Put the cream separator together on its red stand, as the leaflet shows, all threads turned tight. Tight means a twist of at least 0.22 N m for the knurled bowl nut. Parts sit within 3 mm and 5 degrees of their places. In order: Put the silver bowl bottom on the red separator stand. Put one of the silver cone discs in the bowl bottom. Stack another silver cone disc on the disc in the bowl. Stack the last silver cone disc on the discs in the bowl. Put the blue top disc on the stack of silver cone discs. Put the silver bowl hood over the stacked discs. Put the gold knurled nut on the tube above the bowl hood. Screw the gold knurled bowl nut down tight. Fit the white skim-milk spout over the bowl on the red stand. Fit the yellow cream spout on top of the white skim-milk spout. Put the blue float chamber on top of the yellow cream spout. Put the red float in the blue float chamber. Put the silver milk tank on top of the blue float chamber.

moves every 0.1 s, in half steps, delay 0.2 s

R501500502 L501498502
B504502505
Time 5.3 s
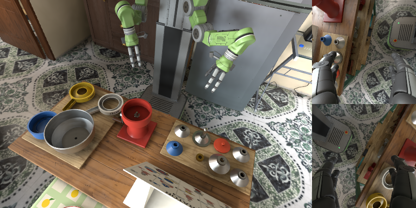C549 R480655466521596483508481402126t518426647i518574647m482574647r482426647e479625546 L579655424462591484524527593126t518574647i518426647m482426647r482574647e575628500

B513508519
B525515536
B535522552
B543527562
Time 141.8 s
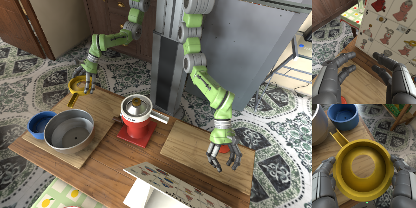C549 R408675433456580459432500573126t519426645i518570647m482570647r482426646e470642524 L574664317511571430401500484039t518528647i518472647m482472646r482528646e555635436

R538448486499462498500
R541450487499460498500
R542450484500460500500
R544454483500462500500
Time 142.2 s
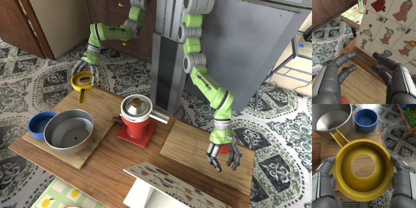C549 R416664429469580449414499551126t519426645i518570647m482570647r482426646e471640525 L574664317511571430401500484039t518528647i518472647m482472646r482528646e555635436

R544456481499462498500
R544458481499460498500
R545458478499460498500
R546460475500462500500
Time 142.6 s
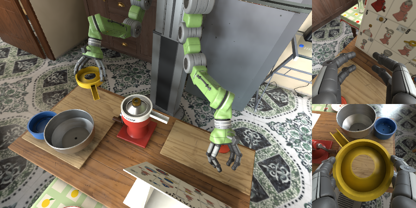C549 R425654425485580442403499524126t519426645i518570647m482570647r482426646e469637522 L574664317511571430401500484039t518528647i518472647m482472646r482528646e555635436

R547462474500462500500t499515504i500471505m500473505r500535506
R547466474501460497500
R546466472501460497500
R548468471500460500500
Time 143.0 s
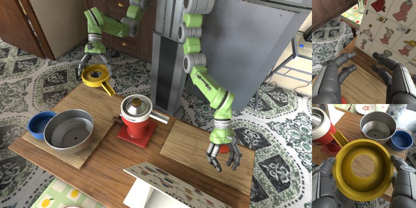C549 R436646420502580440400499496126t519426645i518570647m482570647r482426646e466634516 L574664317511571430401500484039t518528647i518472647m482472646r482528646e555635436

R549470469500462500500
R549472469499462498500
R550472466499460498500
R549476464499460498500
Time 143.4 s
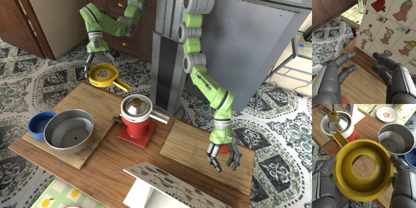C549 R447639413519581444406500467126t519426645i518570647m482570647r482427646e462629508 L574664317511571430401500484039t518528647i518472647m482472646r482528646e555635436

R547478462499462498500
R549480461499462498500
R548482460498462501500
R547486458498462501500
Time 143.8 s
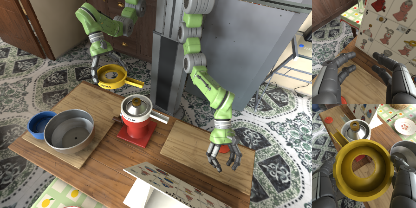C549 R458634405535580452419500441126t519426645i518570647m482570647r482427646e460623497 L574664317511571430401500484039t518528647i518472647m482472646r482528646e555635436

R546488456499462498500
R546490456499460498500i500472505m500474505
R545490455500460500500
R545492455498462501500
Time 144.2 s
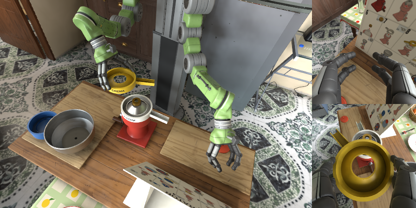C549 R468632396548580464439500421126t519426645i518570647m482570647r482427646e458616484 L574664317511571430401500484039t518528647i518472647m482472646r482528646e555635436

R544496453497462499500
R543500451499462498500
R540500453499466498500
R534502459498470501500
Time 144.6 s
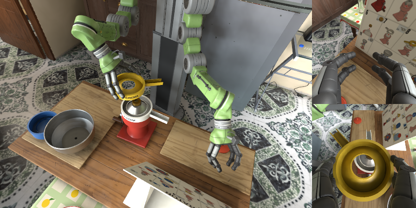C549 R479631385556580480465500406126t519426645i518570647m482570647r482427646e458608469 L574665317511571430401500484039t518528647i518472647m482472646r482528646e555635436

R522502471498478501500
R509500488
Rr500536506
hold
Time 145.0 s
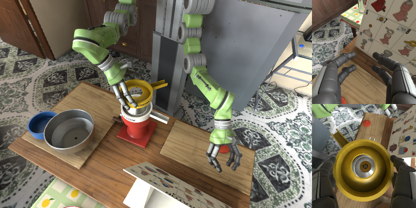C549 R486631376559580493488501401126t519426645i518570647m482570647r482427646e459599456 L574665317511571430401500484039t518528647i518472647m482472646r482528646e555635436

R499498505
hold
R501502502
R498520501499498498500
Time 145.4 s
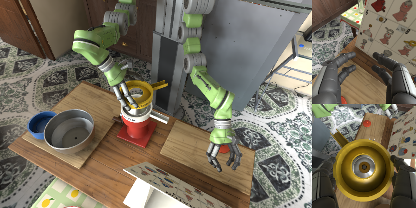C549 R486631376559580493488500401126t519426645i518570647m482570647r482427646e460599455 L574664317511571430401500484039t518528647i518472647m482472646r482528646e555635436

R498538501
R497552502501498497500
R498554504
R499544503
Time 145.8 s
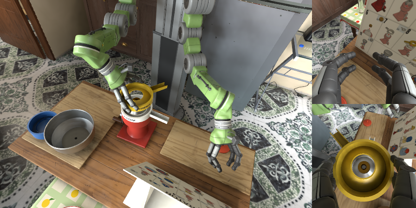C549 R486636376560580494489500401126t519426645i518570647m482570647r482427646e459601455 L574665317511571430401500484039t518528647i518472647m482472646r482528646e555635436

R500530504
R500514504
hold
hold
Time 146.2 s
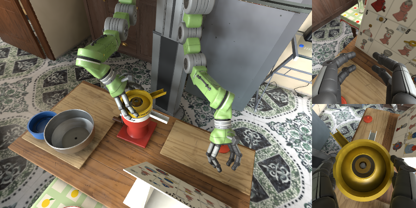C549 R486646376561579494490501401126t519426645i518570647m482570647r482427646e459606456 L574665317511571430401500484039t518528647i518472647m482472646r482528646e555635436

R499500503t500511503i500480504m500481504r500527506
Rt500504501i500493502m500494502r500509503
Rt500499500i500501500m500500501r500499500
Rt500498500m500501500r500499500
Rt500498500i500501500m500501500r500499500
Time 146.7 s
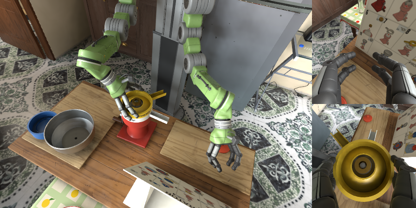C549 R486646376561579494490500401126t519425645i518572646m482572646r482425645e459606456 L574665317511571430401500484039t518528647i518472647m482472646r482528646e555635436

Rt500498500i500501500m500501500r500499500
Rt500496498i500505498m500504498r500496498
Rt500492495i500511495m500511494r500490494
Rt500490494i500512493m500514492r500489494
Rt500494495m500509494r500493495
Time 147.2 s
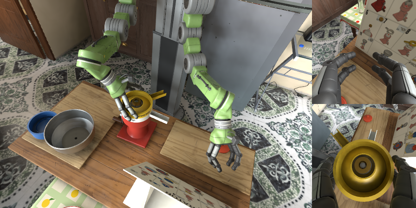C549 R486646376561579494490501401126t519421644i518576645m482576645r482422644e459606456 L574665317511571430401500484039t518528647i518472647m482472646r482528646e555635436

Rt500498498
Rr500500499
Ri500501499
hold
hold
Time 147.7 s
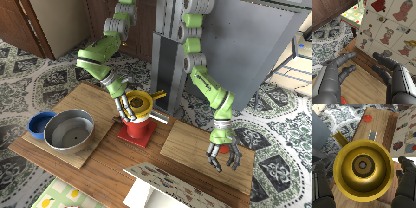C549 R486646376561579494490501401126t519413638i518586639m482587638r482413638e459606456 L574665317511571430401500484039t518528647i518472647m482472646r482528646e555635436

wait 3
R498494504
R490476506
R478454506498502501500
R466446509499514498500
R457452514499526498500
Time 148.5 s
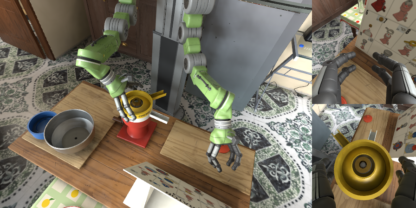C549 R485645376561579494490501401126t519413639i518587638m482587638r482413638e459605456 L574665317511571430401500484039t518528647i518472647m482472646r482528646e555635436

R444464519499534498500
R436476522499538498500
R430488523500540496500
R429494521500540496500
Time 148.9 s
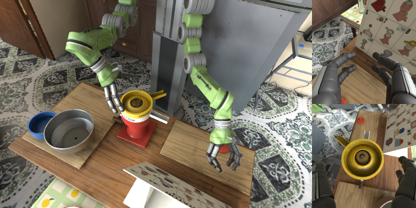C549 R476635377559579483473500404126t519413639i518587638m482587638r482413638e455605461 L574665317511571430401500484039t518528647i518472647m482472646r482528646e555635436

R429500521499538498500
R430504523499538498500
R431508525499540498500e488536542 Le499498498
R431508525499540498500
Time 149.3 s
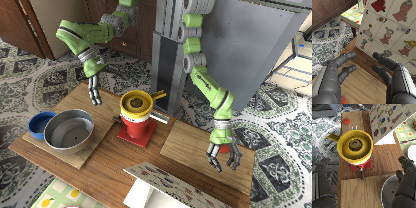C549 R461633381553577466446500416126t519413639i518587638m482587638r482413638e451610472 L574664317511571430401500484039t518528647i518472647m482472646r482528646e555635436

R430510523497538499500
R430512523497538499500
R430514523499540498500
R432514522497540499500
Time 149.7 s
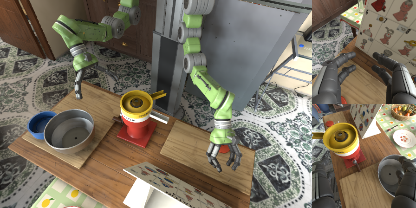C549 R446635385542576451424500435126t519413639i518587638m482587638r482413638e450617481 L574664317511571430401500484039t518528647i518472647m482472646r482528646e555635436

R433514524497540499500
R433516524497540499500
R432518522498540501500
R433518521498540501500
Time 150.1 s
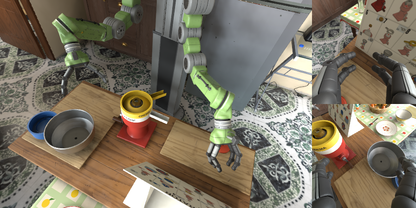C549 R431639389527575440409500460126t519413639i518587638m482587638r482413638e449622489 L574665317511571430401500484039t518528647i518472647m482472646r482528646e555635436

R434518523497540499500
R434518523497540499500
R432518522498540501500
R433518521497540502500
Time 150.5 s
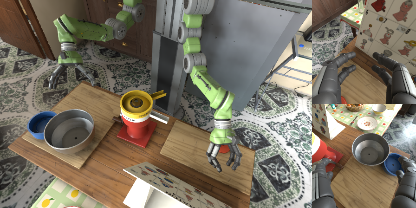C549 R416642393508574433401501488126t519413639i518587638m482587638r482413638e450626494 L574664317511571430401500484039t518528647i518472647m482472646r482528646e555635436

R433516521497540502500
R433518521498540501500
R433516521498540501500
R433516521498540504500
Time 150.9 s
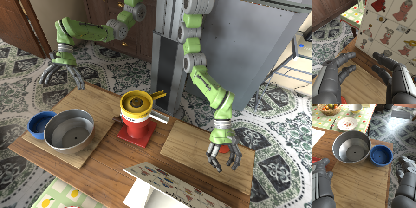C549 R401646397489573432401500517126t519413639i518587638m482587638r482413638e451629498 L574664317511571430401500484039t518528647i518472647m482472646r482528646e555635436

R432516519498540504500
R434514518497538502500e493512492 Le499498498
R440510517497536502500
R451506515499530503500
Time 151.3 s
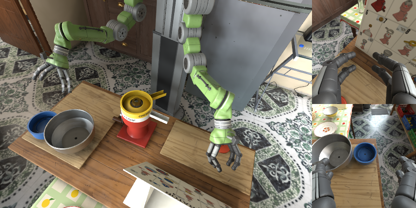C549 R386650401469572438411500545126t519413639i518587638m482587638r482413638e450630498 L574664317511571430401500484039t518528647i518472647m482472646r482528646e555635436

R473502509501518502500
R491500505
hold
hold
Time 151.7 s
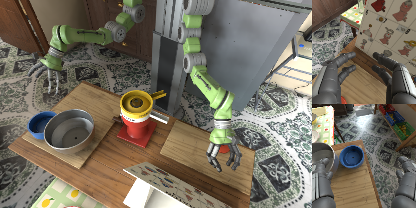C549 R375652404456571445422500562126t519413639i518587638m482587638r482413638e448631496 L574664317511571430401500484039t518528647i518472647m482472646r482528646e555634436

hold
hold
R501500502
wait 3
B500497504
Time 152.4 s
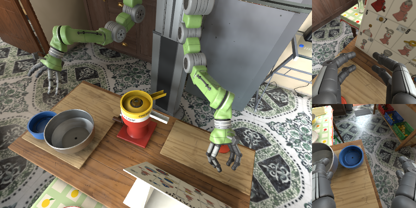C549 R375652404455571445422499563126t519413639i518587638m482587638r482413638e449631496 L574664317511571430401500484039t518528647i518472647m482472646r482528646e555634436

B500487516
B501472533
B502459549
B502450560
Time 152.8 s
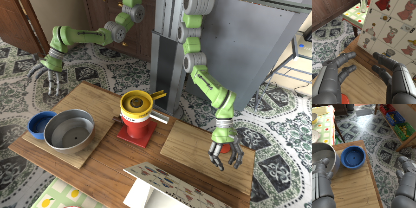C549 R377652401457571444420499560126t519413639i518587638m482587638r482413638e447631496 L578665320513571431402499481039t518528647i518472647m482472646r482528646e555634437

B502445567
B503445567
B503450562
B502459552
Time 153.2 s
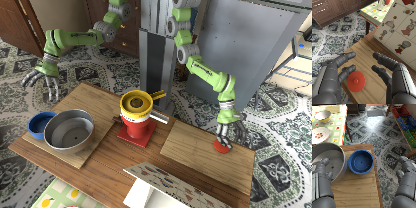C549 R378652388468571437411500545126t519413639i518587638m482587638r482413638e433631494 L591664345525571434407500464039t518528647i518472647m482472646r482528646e550634455

B501471538
R508496500 B501485520
hold
hold
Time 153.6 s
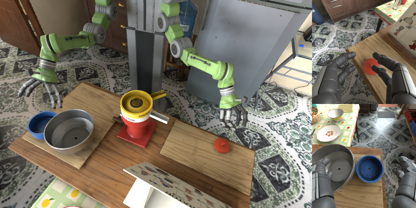C549 R383653377477571433405500532126t519413639i518587638m482587638r482413638e422631489 L599664364534571438413500452039t518528647i518472647m482472646r482528646e543634468

hold
hold
hold
R493502503500498500500r500499499e498490502 Le500486500
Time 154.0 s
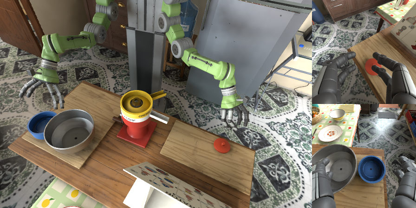C549 R385652377477571433405499532126t519413639i518587638m482587638r482413638e421631489 L601665364534571438413500451039t518528647i518472647m482472646r482528646e542634469

R487512508500488500500t500502501i500498501m500498501r500501501
R482522512500478500500t500505503i500493504m500493504r500507504
R476536515500470498500t499500500i500500501m500499500r500499500
R472536515498464498500t500503502i500496503m500495503r500504502
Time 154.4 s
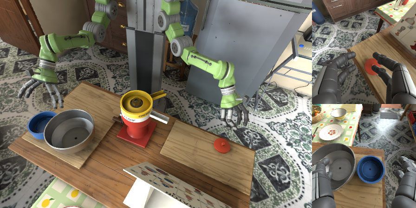C549 R383654378481571432404499526126t519414639i518586639m482586639r482414639e421630490 L600664364534571438413500451039t518528647i518472647m482472646r482528646e542632469

R467540518498462500500t500498499i500503499m500503499r500498499
R466540516500462500500
R468540516500462500500
R468542516500462500500i500501499
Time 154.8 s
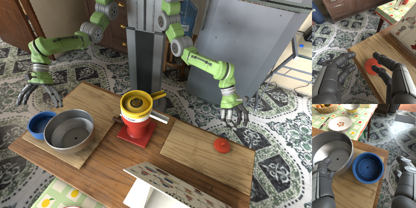C549 R378661380497571429400500504126t518416641i518583641m482583641r482416640e416632492 L601665364534571438413500451039t518528647i518472647m482472646r482528646e542633470

R468540516500462500500
R468538516500462500500
R470536516500466498500
R474530513500472498500
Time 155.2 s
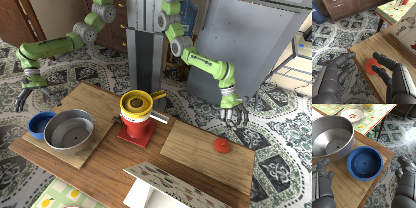C549 R371671384519571432404500473126t518414639i518586640m482586640r482415639e407631488 L601664364534571438413500451039t518528647i518472647m482472646r482528646e542633470

R483516509502484500500
R495504505500494502500
R503498504
R503496504500500500500
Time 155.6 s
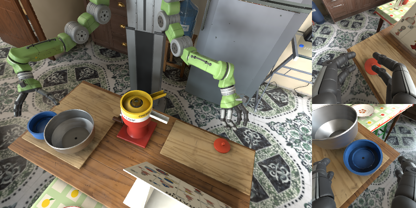C549 R367677386531571436410501457126t518414639i518586639m482586640r482415639e399628484 L600664364534571438413500451039t518528647i518472647m482472646r482528646e542633470

hold
hold
hold
hold
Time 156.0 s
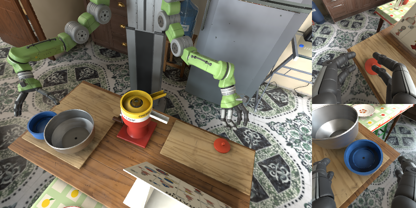C549 R367676386531571436410500457126t518414639i518586639m482586640r482415639e399628484 L601664364534571438413500451039t518528647i518472647m482472646r482528646e542633470

R502498502
hold
R502498502
hold
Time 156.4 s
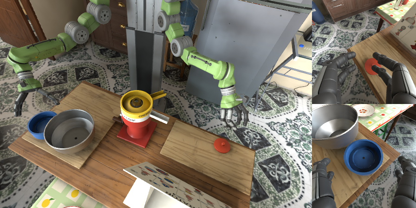C549 R367676386531571436410501457126t518414639i518586639m482586640r482415639e399628484 L601664364534571438413500451039t518528647i518472647m482472646r482528646e542633470

hold
hold
R506514491
R512528479
R516534475
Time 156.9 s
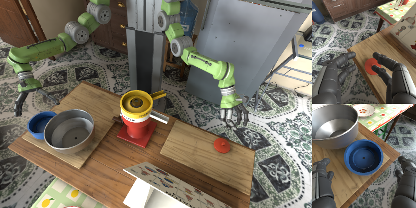C549 R367677385531571436410500457126t518414639i518586639m482586640r482415639e399628484 L601664364534571438413500451039t518528647i518472647m482472646r482528646e542633470

R516534475
R516536475
R512534475
R512532477
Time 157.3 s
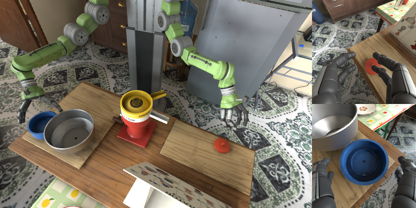C549 R371684380531571437410501456126t518414639i518586639m482586640r482415639e399629480 L601664364534571438413500451039t518528647i518472647m482472646r482528646e542633470

R511528482
R506516491500502502500
hold
hold
